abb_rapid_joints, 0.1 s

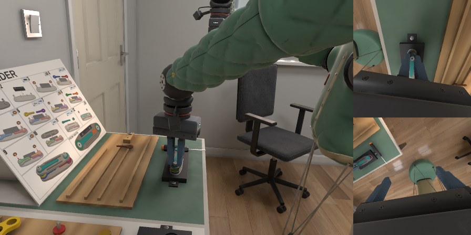R joints 105 22 -79 118 -71 97 -81, 537 84 1114, 0 0 -100, 0 -100 0, 110. L joints -30 112 17 130 95 -67 -40, 552 431 871, 0 0 -100, 100 4 0, 12. Torso joints 565. Base. Camera 359 993 1190, 31 -89 -32, -94 -34 4
T_ROB_R: MoveAbsJ [104.6,22.2,-79.4,118.3,-70.7,97.4,-81.4], vmax, fine, tool0;
T_ROB_R: g_MoveTo 110.0;
T_ROB_L: MoveAbsJ [-29.9,111.6,16.7,129.8,95.1,-66.7,-40.4], vmax, fine, tool0;
T_ROB_L: g_MoveTo 11.9;
Set_torso [564.7];
Set_base [0.0,0.0,0.0];

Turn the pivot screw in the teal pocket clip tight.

T_ROB_L: MoveAbsJ [-30.2,110.9,17.3,129.8,94.6,-67.3,-68.6], vmax, fine, tool0;
T_ROB_L: g_MoveTo 0.4;
Set_base [0.0,-0.1,0.0];
